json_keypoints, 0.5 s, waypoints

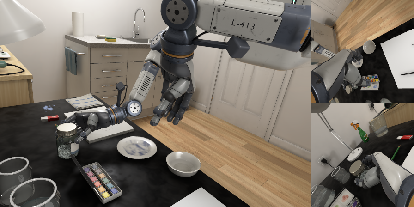R 524 -277 67, 82 49 -30, 51 -86 0, 51, tips 17 15 124, 21 79 125, 3 82 125, -13 80 122, -28 76 109. L 404 -20 208, 35 -8 -93, 90 30 31, 80, tips 15 1 125, 21 -94 125, 4 -95 126, -12 -95 122, -28 -96 106. Camera 703 270 401, -63 -69 -36, -76 64 11
{"right": {"points": [425.4, -335.5, 103.2, 505.6, -246.7, 66.9, 541.7, -307.4, 67.0], "thumb": [16.6, 14.8, 124.2], "index": [20.7, 78.6, 125.4], "middle": [3.2, 82.1, 125.2], "ring": [-13.1, 79.9, 121.6], "little": [-27.8, 75.8, 109.3]}, "left": {"points": [362.2, -10.5, 320.2, 449.4, -4.9, 223.9, 359.3, -35.3, 192.6], "thumb": [15.2, 0.8, 124.5], "index": [21.0, -93.9, 125.3], "middle": [4.1, -94.7, 125.5], "ring": [-12.4, -95.0, 121.5], "little": [-28.1, -96.3, 106.4]}}

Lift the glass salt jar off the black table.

{"right": {"points": [426.3, -319.5, 152.6, 484.3, -219.6, 109.9, 525.3, -256.9, 114.5], "thumb": [17.6, 52.7, 113.2], "index": [20.1, 56.6, 120.4], "middle": [4.0, 68.3, 122.2], "ring": [-12.5, 75.0, 120.9], "little": [-27.8, 75.6, 109.4]}, "left": {"points": [363.9, -8.1, 314.6, 449.5, -27.6, 218.5, 354.6, -23.8, 185.8], "thumb": [15.3, 1.1, 124.5], "index": [20.9, -94.1, 125.2], "middle": [4.1, -94.9, 125.6], "ring": [-12.5, -95.4, 121.6]}}
